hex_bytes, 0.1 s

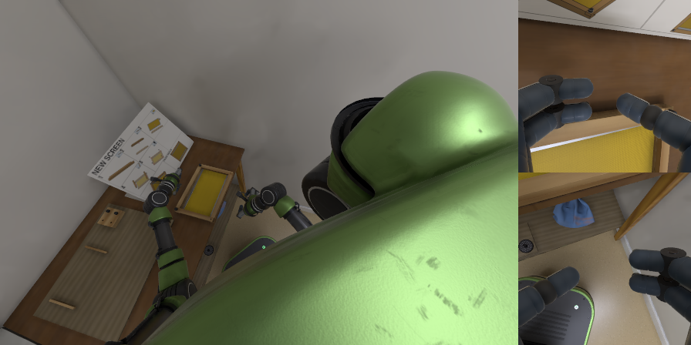R -69 777 262, -37 82 44, 54 -20 82, 40, tips 0 -29 130, 12 28 130, -12 28 131. L -410 794 374, -19 85 48, 32 -41 85, 19, tips 0 18 129, 12 -18 130, -12 -18 130. Base. Head -37 62. Camera 1653, 0 88 47, 100 0 0

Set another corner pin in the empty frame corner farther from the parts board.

800800800800800800AED8008008008008008008008008008857097A982883A83ADA3800800800800800800800800800800800800800800
